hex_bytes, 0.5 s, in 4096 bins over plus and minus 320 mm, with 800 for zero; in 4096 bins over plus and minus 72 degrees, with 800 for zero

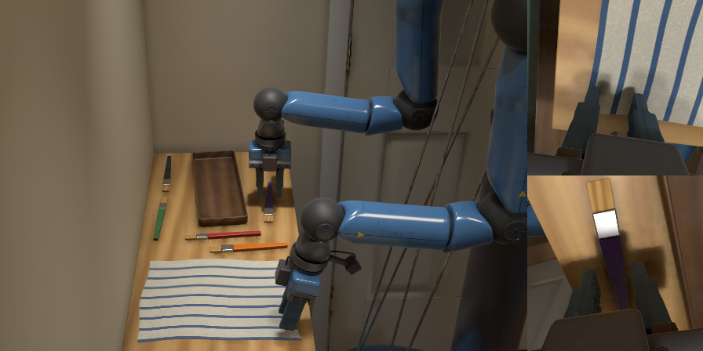R 22 942 1491, 0 100 0, -100 0 3, 34. L 53 944 1057, -24 97 -1, -2 0 100, 30. Base. Camera 978, 0 52 86, 100 -1 0

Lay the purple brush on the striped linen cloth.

80880287D800800800A467E780486A800800800AD1800800800
